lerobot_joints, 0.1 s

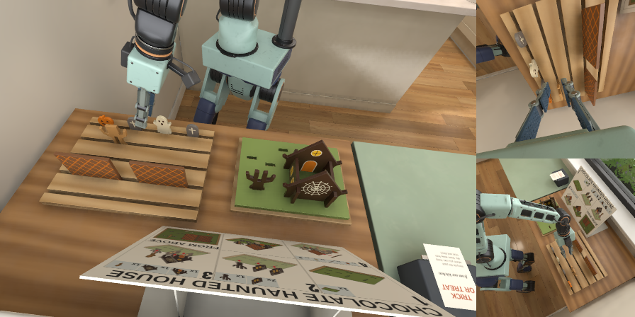R joints -12 15 -3 111 -23 52 92, 487 -19 128, 11 -31 -94, 94 35 0, 30. Torso joints 328. Camera 772 340 545, -54 -21 -81, -45 89 7
{"j1.pos": -11.8, "j2.pos": 15.3, "j3.pos": -3.1, "j4.pos": 111.0, "j5.pos": -23.3, "j6.pos": 52.2, "j7.pos": 92.2, "grip.pos": 22, "t1.pos": 327.6}

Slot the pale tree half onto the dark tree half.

{"j1.pos": -8.1, "j2.pos": 17.4, "j3.pos": -4.9, "j4.pos": 110.4, "j5.pos": -23.4, "j6.pos": 48.6, "j7.pos": 87.8, "grip.pos": 22, "t1.pos": 327.6}
